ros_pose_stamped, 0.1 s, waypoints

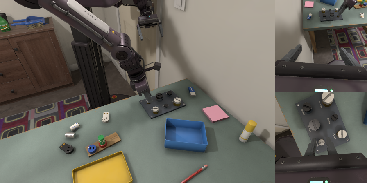R 391 -357 41, 32 13 -94, 36 -93 -1, 28. L 327 12 175, 38 -65 -66, -88 -47 -4, 110. Camera 512 -910 548, -23 73 -64, 96 26 -5
right_pose: {position: {x: 0.3905, y: -0.3566, z: 0.0410}, orientation: {x: -0.968, y: -0.182, z: -0.172, w: 0.035}}
right_gripper: {position: 0.0279}
left_pose: {position: {x: 0.3267, y: 0.0122, z: 0.1749}, orientation: {x: 0.778, y: -0.475, z: 0.362, w: 0.197}}
left_gripper: {position: 0.1100}

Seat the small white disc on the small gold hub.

right_pose: {position: {x: 0.3805, y: -0.3533, z: 0.0884}, orientation: {x: -0.974, y: -0.140, z: -0.177, w: 0.027}}
right_gripper: {position: 0.0679}
left_pose: {position: {x: 0.3264, y: 0.0122, z: 0.1750}, orientation: {x: 0.777, y: -0.475, z: 0.363, w: 0.197}}
